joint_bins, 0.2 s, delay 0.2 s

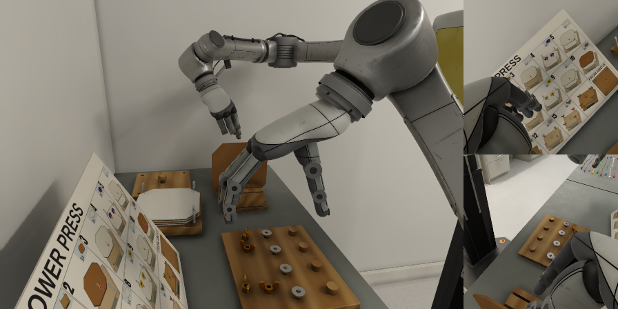R joints 69 62 -61 95 124 -94 -47, 545 -268 227, -36 -26 -90, -27 95 -17, 3, tips 16 37 134, 17 64 136, 7 47 80, -11 43 71. L joints 35 43 -26 145 37 -116 62, 520 218 257, 0 0 -100, -100 0 0, 104, tips 9 10 133, 25 -112 135, 6 -113 135, -11 -113 131. Torso joints 737. Base. Camera 599 571 454, -5 -94 -33, -100 5 2

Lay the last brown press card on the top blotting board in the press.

123 129 131 116 142 123 129 6 128 128 128 128 128 128 128 128 128 128 128 128 128 128 128 128 128 128 128 255 128 128 128 128 128 128 128 128 128 128 128 128 128 128 128 128
